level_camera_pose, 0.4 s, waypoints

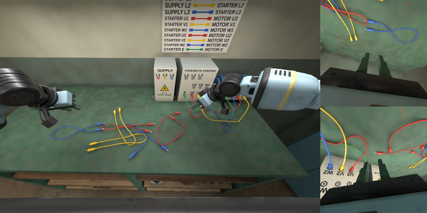R 189 410 407, -36 87 35, -71 -2 -70, 26. L -378 338 319, -10 87 49, -98 1 -21, 25. Base. Head 0 46. Camera 1346, 0 72 70, 100 0 0
R547603352464587535429498430026 L406584330490587549402501479025 B500500500 E500500

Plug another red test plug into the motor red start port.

R527606347458587528442498419026
